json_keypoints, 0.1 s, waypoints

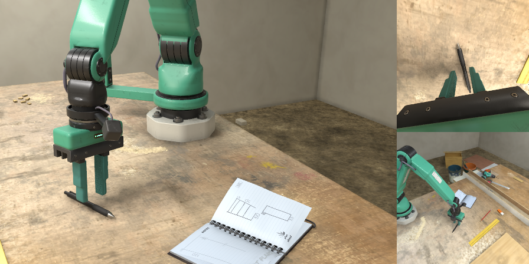R 414 -17 31, 7 0 -100, 93 -36 7, 30. Camera 1018 368 405, -89 -28 -35, -30 95 1
{"arm": {"points": [405.6, -16.7, 150.8, 390.8, -8.0, 29.4, 437.3, -26.1, 32.7]}}

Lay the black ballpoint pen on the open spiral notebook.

{"arm": {"points": [408.1, -19.2, 141.6, 392.8, -10.4, 20.3, 439.2, -28.8, 23.4]}}
